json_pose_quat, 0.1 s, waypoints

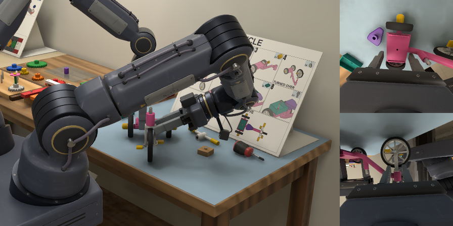R 403 -129 95, -64 64 -42, -71 -70 0, 30. L 482 7 51, 0 -1 -100, -71 -71 1, 70. Base. Camera -520 -1000 618, 69 63 -36, 68 -73 3
{"right": {"position": [0.403, -0.129, 0.095], "rotation": [0.207, -0.777, 0.324, 0.498], "gripper": 0.030}, "left": {"position": [0.482, 0.007, 0.051], "rotation": [0.006, 0.924, -0.382, 0.003], "gripper": 0.070}, "base": [0.000, 0.000, 0.000]}

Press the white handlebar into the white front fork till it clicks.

{"right": {"position": [0.415, -0.142, 0.105], "rotation": [0.207, -0.778, 0.324, 0.497]}, "left": {"position": [0.482, 0.006, 0.079], "rotation": [0.003, 0.924, -0.383, 0.003]}}
